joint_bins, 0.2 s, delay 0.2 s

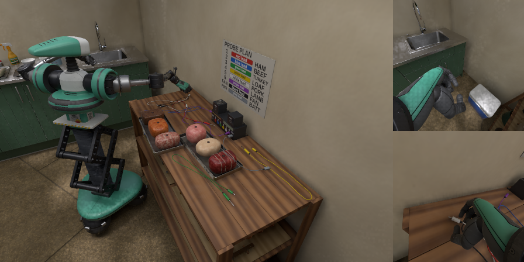R joints 90 59 -99 69 47 -68 125, 620 -538 43, 41 -1 -91, -4 -100 0, 11, tips 18 28 106, 18 66 107, 6 44 74, -10 40 66, -21 39 60. L joints 77 72 -56 116 72 -63 78, 538 210 243, 16 -56 -81, -94 -33 4, 11, tips 17 -28 106, 17 -66 108, 6 -44 74, -10 -40 66, -21 -39 60. Torso joints 264. Base. Camera -1124 -1037 905, 80 19 -57, 23 -97 0

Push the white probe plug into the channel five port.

128 128 128 128 128 128 128 30 128 128 128 128 128 128 128 128 128 128 128 128 128 128 128 128 128 128 128 128 128 128 30 128 128 128 128 128 128 128 128 128 128 128 128 128 128 128 128 128 128 128
